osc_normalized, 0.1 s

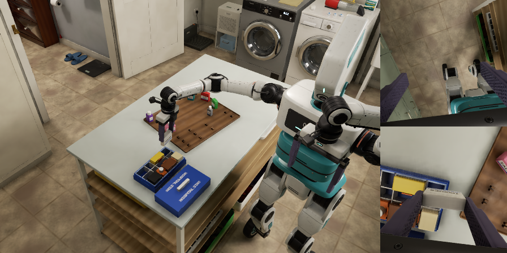R 411 -576 147, 3 -9 -100, -96 -27 0, 72. L 412 155 483, 0 0 -100, 0 -100 0, 128. Base. Camera 1139 379 1259, -51 -55 -66, -74 67 1

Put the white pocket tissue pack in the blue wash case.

[0.117, 0.093, -0.010, -0.003, -0.005, -0.039, 0.03, 0.000, 0.000, 0.000, 0.000, 0.000, 0.000, -1.00, 0.000, 0.000, 0.000]
